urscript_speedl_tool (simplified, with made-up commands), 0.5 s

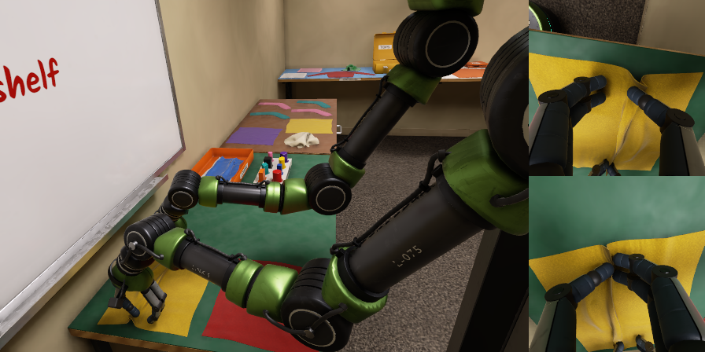R -274 599 695, 3 100 0, 97 -3 -25, 0, tips 0 -13 143, 12 4 145, -12 1 144. L -310 597 509, 0 100 0, -99 0 15, 25, tips 0 22 145, 12 -21 146, -12 -21 146. Base. Camera 614, -3 46 89, 100 6 0

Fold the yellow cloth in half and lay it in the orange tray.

right: speedl(in_tool([0.000, 0.000, 0.000, 0.00, 0.00, 0.00]), a=5)
right: rq_move(255)
right: set_thumb([0.000, 0.000, 0.000])
right: set_index([0.000, 0.000, 0.000])
right: set_middle([0.000, 0.000, 0.000])
left: speedl(in_tool([0.000, 0.012, 0.000, 0.00, 0.00, 0.00]), a=5)
left: rq_move(255)
left: set_thumb([0.000, -0.031, -0.011])
left: set_index([0.000, 0.026, -0.008])
left: set_middle([0.000, 0.026, -0.008])
set_base([0.000, 0.000, 0.000])
